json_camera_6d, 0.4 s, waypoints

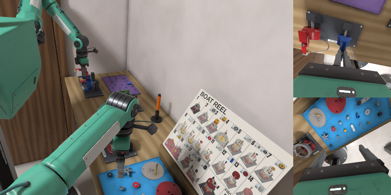R -83 203 706, -8 86 50, 6 51 -86, 110. L -404 -149 1386, -7 86 51, 46 48 -75, 8. Base. Camera 1536, 8 -86 -50
{"right": {"position": [-0.083, 0.203, 0.706], "rotation": [0.995, 0.038, 0.090, 0.058, 0.509, -0.859], "gripper": 0.110}, "left": {"position": [-0.404, -0.149, 1.386], "rotation": [0.884, -0.180, 0.431, 0.462, 0.478, -0.747], "gripper": 0.008}, "base": [0.000, 0.000, 0.000]}

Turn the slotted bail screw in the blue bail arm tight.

{"right": {"position": [-0.083, 0.203, 0.706], "rotation": [0.995, 0.037, 0.089, 0.058, 0.510, -0.858], "gripper": 0.110}, "left": {"position": [-0.405, -0.150, 1.386], "rotation": [0.909, 0.268, -0.319, -0.410, 0.434, -0.802], "gripper": 0.000}, "base": [0.001, 0.000, 0.001]}
